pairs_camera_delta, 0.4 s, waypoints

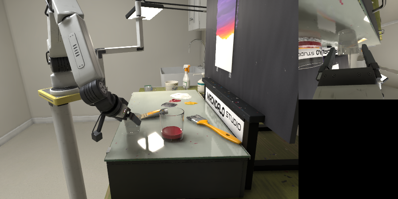R -71 71 670, 41 48 78, -85 -11 52, 68. Camera 1233, -5 -96 -29

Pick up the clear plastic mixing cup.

position x=+13 y=+15 z=+24 rotation rx=-0.1 ry=+0.0 rz=+0.0
